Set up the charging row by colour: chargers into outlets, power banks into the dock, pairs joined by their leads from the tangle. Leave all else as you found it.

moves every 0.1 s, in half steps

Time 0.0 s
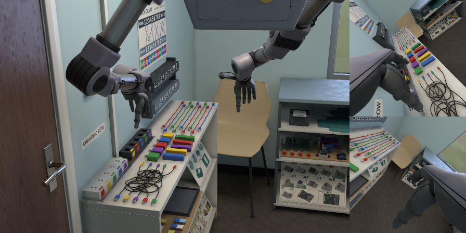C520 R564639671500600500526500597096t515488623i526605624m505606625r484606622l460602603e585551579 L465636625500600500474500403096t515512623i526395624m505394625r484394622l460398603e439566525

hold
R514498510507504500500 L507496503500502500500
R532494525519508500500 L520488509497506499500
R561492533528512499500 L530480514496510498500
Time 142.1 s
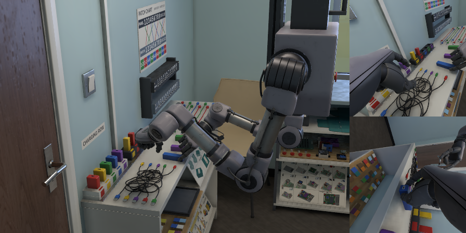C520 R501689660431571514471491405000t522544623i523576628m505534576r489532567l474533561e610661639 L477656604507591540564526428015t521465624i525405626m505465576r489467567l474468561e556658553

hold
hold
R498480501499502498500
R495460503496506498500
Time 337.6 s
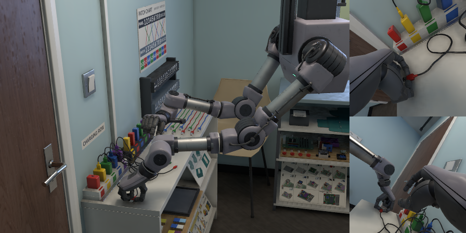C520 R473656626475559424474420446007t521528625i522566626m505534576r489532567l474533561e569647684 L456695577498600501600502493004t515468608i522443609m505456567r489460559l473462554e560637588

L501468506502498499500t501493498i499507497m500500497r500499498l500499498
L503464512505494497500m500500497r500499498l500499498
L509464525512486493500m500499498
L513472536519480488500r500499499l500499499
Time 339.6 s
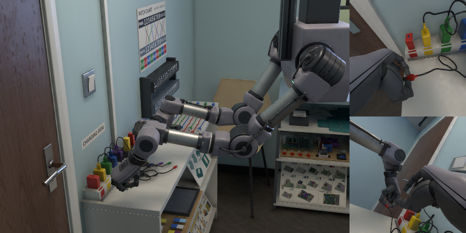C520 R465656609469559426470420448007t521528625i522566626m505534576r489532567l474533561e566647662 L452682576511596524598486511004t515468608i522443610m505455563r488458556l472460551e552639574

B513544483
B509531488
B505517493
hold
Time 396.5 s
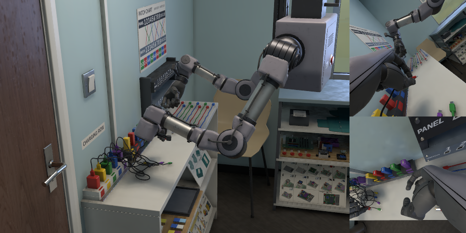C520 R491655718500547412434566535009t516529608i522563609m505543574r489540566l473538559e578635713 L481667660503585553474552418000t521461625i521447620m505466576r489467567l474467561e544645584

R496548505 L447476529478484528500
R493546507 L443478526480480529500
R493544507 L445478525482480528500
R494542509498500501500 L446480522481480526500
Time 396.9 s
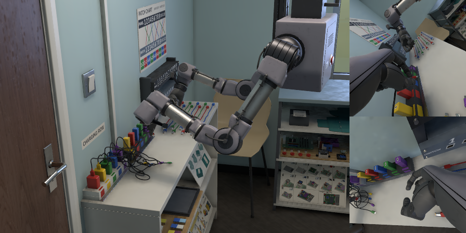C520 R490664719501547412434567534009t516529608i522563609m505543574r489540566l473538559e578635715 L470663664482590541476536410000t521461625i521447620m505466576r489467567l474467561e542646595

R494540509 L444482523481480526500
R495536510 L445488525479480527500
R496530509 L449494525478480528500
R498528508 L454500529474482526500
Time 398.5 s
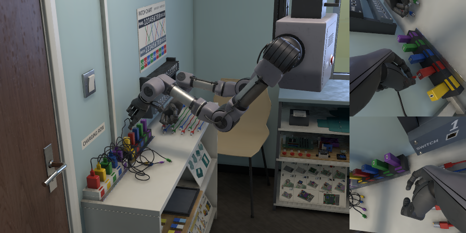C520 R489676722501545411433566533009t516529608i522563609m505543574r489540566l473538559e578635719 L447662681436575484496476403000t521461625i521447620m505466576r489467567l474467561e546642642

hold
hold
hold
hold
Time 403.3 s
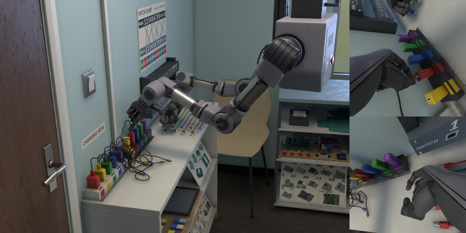C520 R489676722501545411433566533009t516529608i522563609m505543574r489540566l473538559e578635719 L447664681436575486498480402000t521461625i521447620m505466576r489467567l474467561e547644641

L501510497
L501510497502500499500
L502510499502500499500
hold
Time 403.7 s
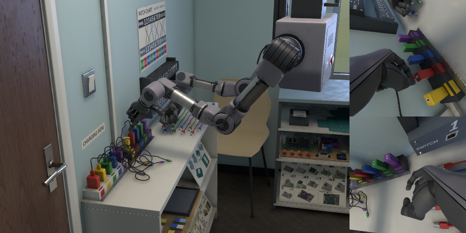C520 R489676722501545411433566533009t516529608i522563609m505543574r489540566l473538559e578635719 L447665681436576487498482402000t520461625i521447619m505466576r489467567l474467561e547644640

hold
hold
hold
L503510498502500499500
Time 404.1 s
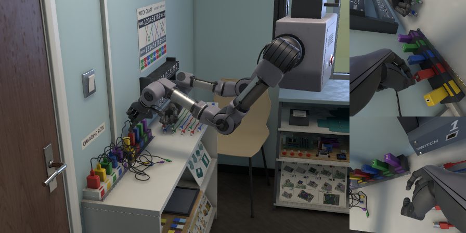C520 R489676722501545411433566533009t516529608i522563609m505543574r489540566l473538559e578635719 L447665681436576488498482402000t520461625i521448619m505466576r489467567l474467561e547644640

L503512498
L503512498502498499500
L503512498501492497500
L503512498501490497500
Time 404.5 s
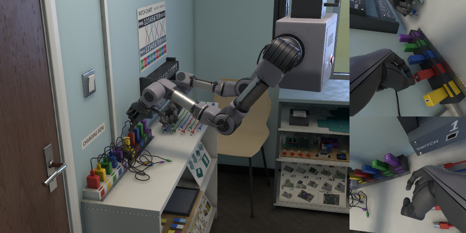C520 R489676722501545411433566533009t516529608i522563609m505543574r489540566l473538559e578635719 L447665681436576487500484401000t520461625i521448619m505466576r489467567l474467561e548644639

L503512498499502498500
L503512498499516498500
L503512498499512498500
L503512498499500498500
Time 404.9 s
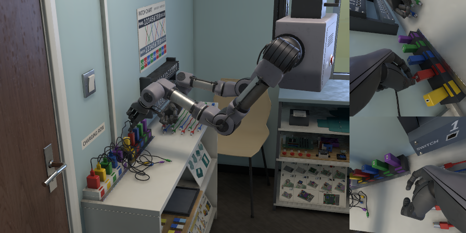C520 R488676722501545411433566533009t516529608i522563609m505543574r489540566l473538559e578635719 L447665681436576490496484401000t520461625i521448619m505466576r489467567l474467561e547644638

L504510500499494498500
hold
hold
L503512501
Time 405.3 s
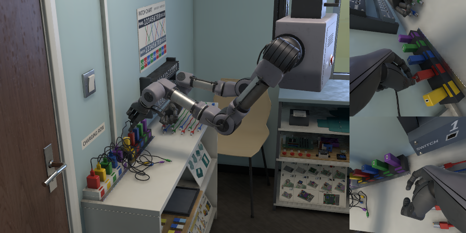C520 R489676722501545411433566533009t516529608i522563609m505543574r489540566l473538559e578635719 L447665681437576488498484401000t519461625i521448619m505466576r489467567l474467561e547644639

L504514500502500499500
L504516500
L506520499
L506524499
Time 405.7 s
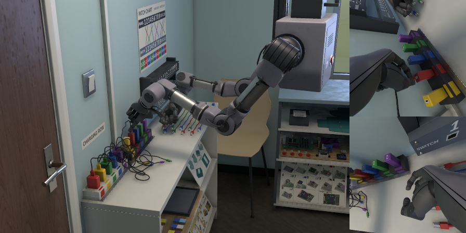C520 R488676722501545411433566533009t516529608i522563609m505543574r489540566l473538559e578635719 L447665681436576489499485401000t519461625i521448619m505466576r489467567l474467561e548645639

L506526499
L504524500501492497500
L504522500498484497500
L506522499490496499500
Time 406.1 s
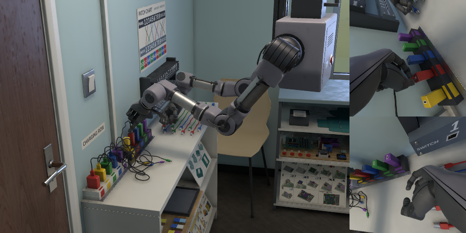C520 R488676722501545411433566533009t516529608i522563609m505543574r489540566l473538559e578635719 L447666681437576486504485401000t518461625i521448619m505466576r489467567l474467561e549645640

L506522499484512501500
L507520496494518499500
L506520494511516495500
L505518492521504492500
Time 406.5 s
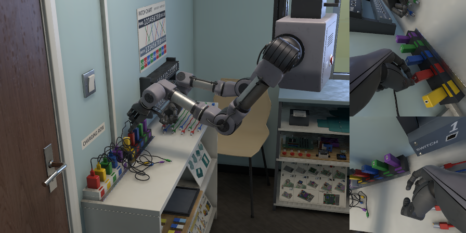C520 R488676722501546411433566533009t516529608i522563609m505543574r489540566l473538559e578635719 L447666681435575490495483402000t517461625i521448619m505466576r489467567l474467561e548645638

L504518495518494491500
L504518500504494495500
L506518501488498500500
L506514501485498502500
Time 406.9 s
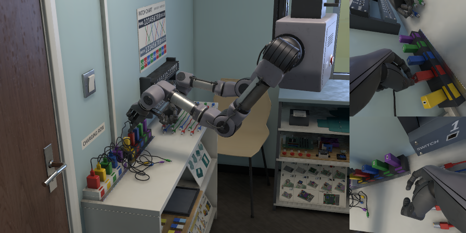C520 R488676722501545411433566533009t516529608i522563609m505543574r489540566l473538559e578635719 L447666681437577492498487401000t517461625i521448619m505466576r489467567l474467561e548645637

L504508502488500500500
L503506501494500499500
hold
hold
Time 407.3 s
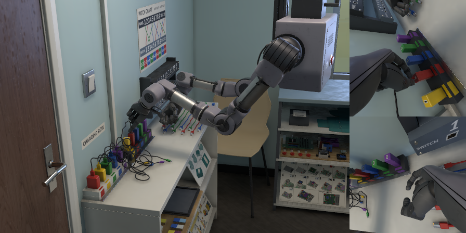C520 R489676722501545411433566533009t516529608i522563609m505543574r489540566l473538559e578635719 L447666681436576488498483402000t518461625i521448619m505466576r489467567l474467561e548644639

hold
L501504502496500500500
L501500502494500501500
L501500502496500500500
hold
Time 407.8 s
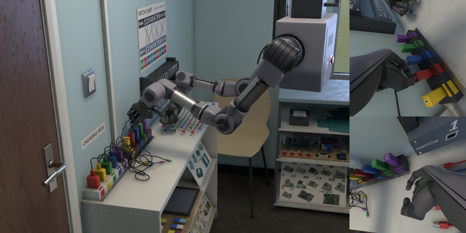C520 R489676722501545411433566533009t516529608i522563609m505543574r489540566l473538559e578635719 L447666681436575486498480402000t519461625i521447619m505466576r489467567l474467561e548644641

hold
Lt506474488i499513494
Lt504511499i501485502
Lt507524498
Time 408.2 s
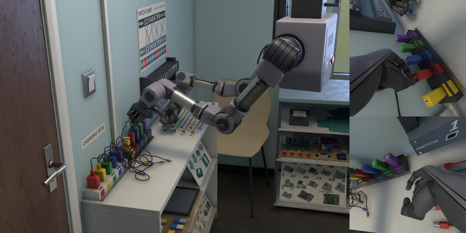C520 R489676722501545411433566533009t516529608i522563609m505543574r489540566l473538559e578635719 L447666681436575486498480402000t520462624i521446619m505466576r489467567l474467561e548644641

Lt509522497i501485501
Lt502515499i501489501
Lt496497501i500498503
Lt494491503i499504503
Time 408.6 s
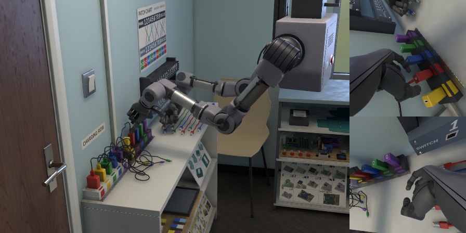C520 R489676722501545411433566533009t516529608i522563609m505543574r489540566l473538559e578635719 L447666681436576486498480402020t525482623i523428622m505466576r489467567l474467561e548644641

Lt496490502
Li500503502
hold
Li500500501
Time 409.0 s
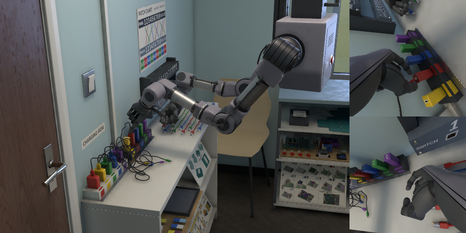C520 R489676722501545411433566533009t516529608i522563609m505543574r489540566l473538559e578635719 L447666681436575486498480402008t521473625i522433626m505466576r489467567l474467561e548644641

hold
hold
L508492502
L515482502
L525474506
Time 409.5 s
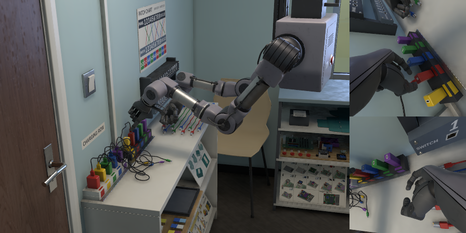C520 R489676722501545411433566533009t516529608i522563609m505543574r489540566l473538559e578635719 L449664681436575486498480402008t521472625i522434626m505466576r489467567l474467561e549644641

L528470506
L525470506
L519476504
L511486503
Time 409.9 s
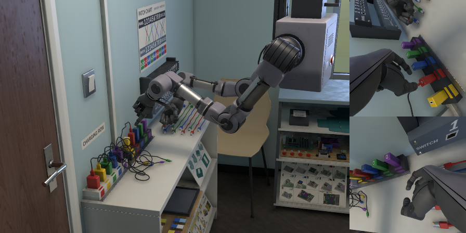C520 R489676722501545411433566533009t516529608i522563609m505543574r489540566l473538559e578635719 L454658683436575486498480402008t521472625i522434626m505466576r489467567l474467561e552645644

hold
hold
hold
L492506498505504497500
L484514493510506494500
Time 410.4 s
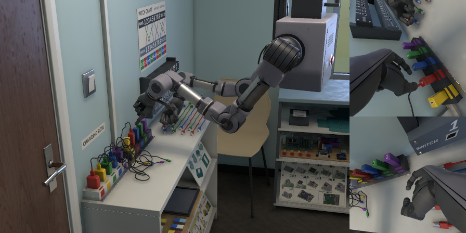C520 R489676722501546411433566533009t516529608i522563609m505543574r489540566l473538559e578635719 L454658683437576487497481402008t521472625i522434626m505466576r489467567l474467561e551644644

L478516491512506493500
L479516489513506494500
L481516493515508493500
L483518492515508493500
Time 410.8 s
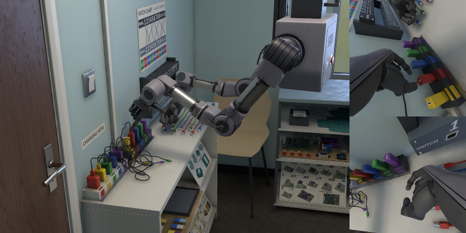C520 R489676722501545411433566533009t516529608i522563609m505543574r489540566l473538559e578635719 L450661681439579496493489401008t521472625i522434626m505466576r489467567l474467561e546645636

L480516491513508494500
L480516491512506493500
L487508494508504495500
hold
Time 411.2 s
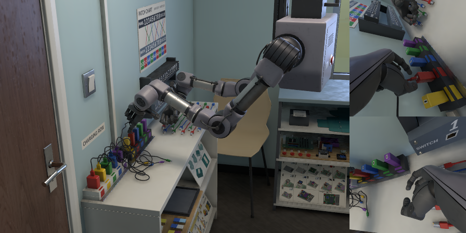C520 R489676722501545411433566533009t516529608i522563609m505543574r489540566l473538559e578635719 L446665680444582506488498401008t521472625i522434626m505466576r489467567l474467561e541644630

hold
R501500502
Lt500492500i500507500
Lt500485499i498523491
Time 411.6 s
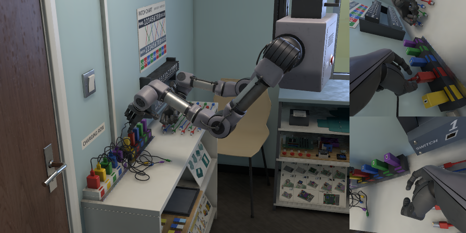C520 R489676722501545411433566533009t516529608i522563609m505543574r489540566l473538559e578635719 L446665680444582507487499401005t521471625i522435626m505466576r489467567l474467561e541644630

Li498523490
Lt500491498i499516491
Lt501486495i499519487
Lt502479492i499520486
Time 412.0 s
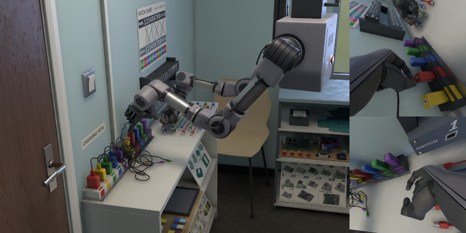C520 R489676722501545411433566533009t516529608i522563609m505543574r489540566l473538559e578635719 L446665680444582507487499401000t521465626i521451619m505466576r489467567l474467561e541644630

L500500500t503473489i499520486
Lt503467485i498519486
Lt504462481
Lt505457477
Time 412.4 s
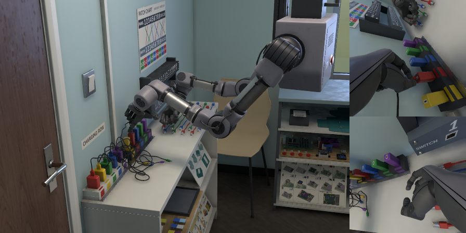C520 R489676722501545411433566533009t516529608i522563609m505543574r489540566l473538559e578635719 L446665680444582507487499401000t520464625i521450619m505466576r489467567l474467561e541644630

hold
hold
L500500500498500501500
L502500503494494501500
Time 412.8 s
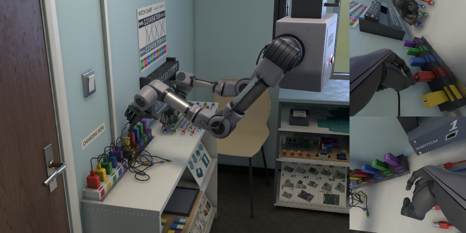C520 R489676722501545411433566533009t516529608i522563609m505543574r489540566l473538559e578635719 L446665680444582506487499401000t520461625i521447620m505466577r489467567l474467561e541644630

L501500506489486505500
L503500508487482506500
L501502506487482506500
L501502506486482504500
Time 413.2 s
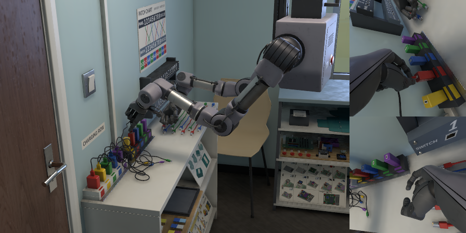C520 R489676722501546411433566533009t516529608i522563609m505543574r489540566l473538559e578635719 L447665681441581495497491400000t520460625i521448620m505466577r489467567l474467561e545644636

L501502506486484504500
L502502503490490504500
hold
hold
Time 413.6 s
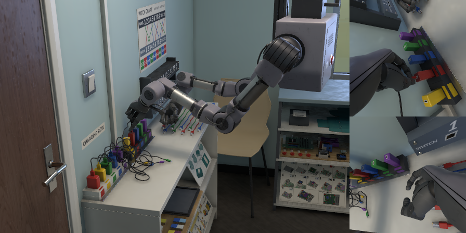C520 R489676722501546411433566533009t516529608i522563609m505543574r489540566l473538559e578635719 L447665681440578483506484402000t520460625i521448620m505466577r489467567l474467561e547643641

L500500500
hold
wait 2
L500502500
L500504500502500499500
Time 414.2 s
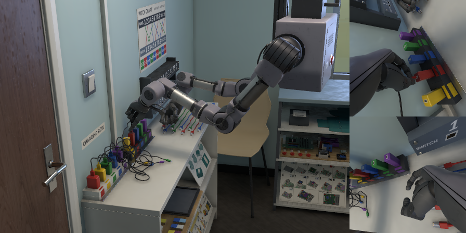C520 R489676722501545411433566533009t516529608i522563609m505543574r489540566l473538559e578635719 L447665681440578484506484401000t520460625i521448620m505466577r489467567l474467561e547643641

hold
Lt501496498
Lt503494497
Lt504490495
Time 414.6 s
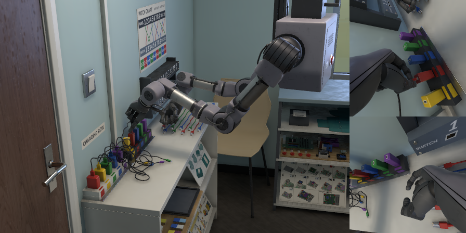C520 R489676722501545411433566533009t516529608i522563609m505543574r489540566l473538559e578635719 L447665681441579484506485401000t520468626i521454617m505466576r489467567l474467561e547643641

Lt505479492i499515489
Lt505469488i499513491
L501502497t506462484
L501506497503500501500
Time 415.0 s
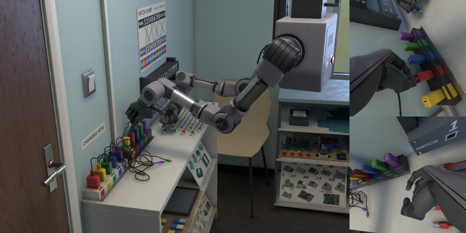C520 R489676722501545411433566533009t516529608i522563609m505543574r489540566l473538559e578635719 L447665681440579484506485401000t521465625i521452618m505466576r489467567l474467561e547643641

L501508497504500500500
L501512497505500497500t504467485
L503514498t503468485
L503516498503500498500t502469485i499517489
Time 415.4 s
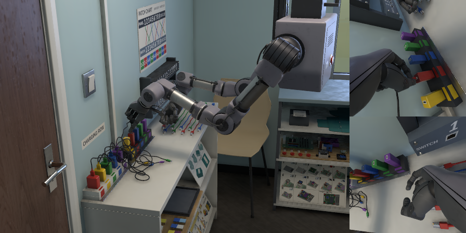C520 R489676722501545411433566533009t516529608i522563609m505543574r489540566l473538559e578635719 L447665681441579487506488401000t521462625i521451618m505466576r489467567l474467561e547644639

L505520497t502469485
L504520495
L505522497t505469485
L505524497
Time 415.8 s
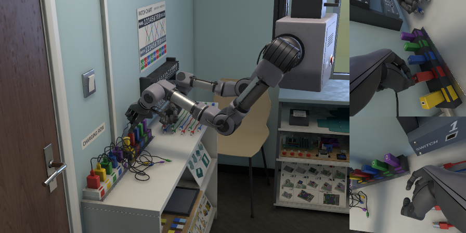C520 R488676722501546411433566533009t516529608i522563609m505543574r489540566l473538559e578635719 L447666681441580488506489401000t518462625i521450618m505466576r489467567l474467561e547645639

L505524497499494498500
L502522496499486498500
L503522498493490500500
L503524498484504501500
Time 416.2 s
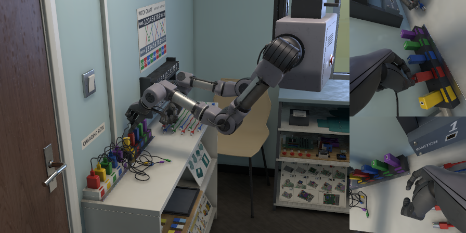C520 R489676722501546411433566533009t516529608i522563609m505543574r489540566l473538559e578635719 L447667681441579482512487402000t518463625i521449618m505466576r489467567l474467561e549645640

L505524497488516500500
L504518495503518498500
L505514492516510492500
L503514493522498491500
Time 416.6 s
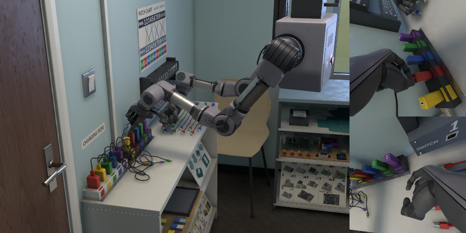C520 R488676722501545411433566533009t516529608i522563609m505543574r489540566l473538559e578635719 L447667681441580491503491400000t518462625i521449618m505466576r489467567l474467561e547645638

L502514496513492494500
L504516500494494499500
L504512502485498502500
L501504502487500501500
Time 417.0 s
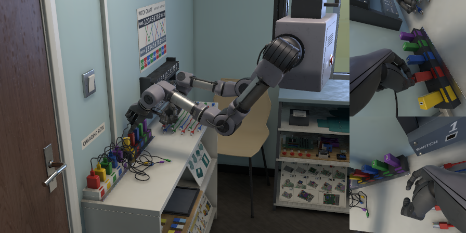C520 R489676722501546411433566533009t516529608i522563609m505543574r489540566l473538559e578635719 L447667681441580487506488401000t518462625i521449618m505466576r489467567l474467561e547645638

L501498502
hold
L500500500498500501500
hold
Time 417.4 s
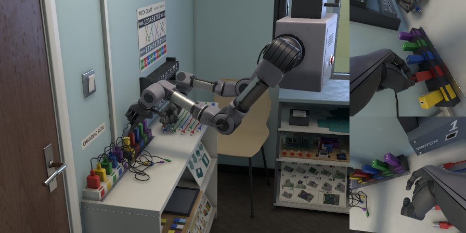C520 R489676722501545411433566533009t516529608i522563609m505543574r489540566l473538559e578635719 L447667681441579485506486401000t518462625i521449619m505466576r489467567l474467561e547644640

hold
L500500500497500499500
L499500503496500500500
hold
